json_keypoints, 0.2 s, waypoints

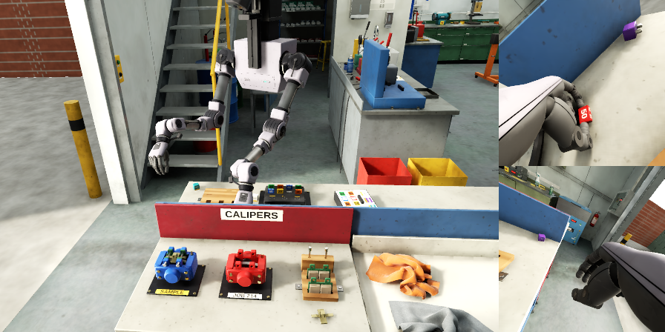R 650 -179 126, 14 24 -96, 95 24 20, 20, tips 15 29 124, 22 64 125, 5 64 125, -11 40 66, -27 38 59. L 660 259 -2, 1 0 -100, -96 -28 -1, 15, tips 16 -24 108, 23 -65 110, 5 -43 74, -11 -40 66, -27 -38 59. Base. Camera 1657 995 884, -74 -50 -45, -55 84 -3
{"right": {"points": [632.8, -208.2, 241.6, 630.5, -183.7, 122.5, 668.6, -174.1, 130.5], "thumb": [15.0, 29.0, 124.1], "index": [22.0, 64.3, 125.2], "middle": [5.0, 64.0, 125.0], "ring": [-11.3, 40.4, 65.9], "little": [-27.1, 37.8, 59.2]}, "left": {"points": [659.5, 258.4, 117.8, 643.6, 253.7, -2.3, 677.2, 263.4, -2.1], "thumb": [15.7, -24.3, 108.4], "index": [22.5, -65.1, 109.8], "middle": [5.0, -43.5, 74.3], "ring": [-11.3, -40.0, 65.9], "little": [-27.1, -37.8, 59.0]}, "base": [0.0, 0.0, 0.000]}

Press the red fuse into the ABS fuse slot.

{"right": {"points": [621.8, -191.3, 242.4, 619.7, -152.4, 127.1, 656.3, -138.9, 138.2], "thumb": [14.7, 29.4, 123.5], "index": [21.7, 64.2, 125.2], "middle": [5.0, 64.5, 125.3], "ring": [-11.4, 40.4, 66.0]}, "left": {"points": [658.1, 257.7, 120.2, 648.9, 255.1, 0.1, 668.1, 260.7, 0.2], "thumb": [16.2, -30.3, 106.3], "index": [22.5, -59.7, 106.7], "middle": [5.0, -43.5, 71.3], "ring": [-11.3, -40.0, 63.4], "little": [-27.1, -37.8, 57.0]}, "base": [-0.1, 0.1, 0.000]}
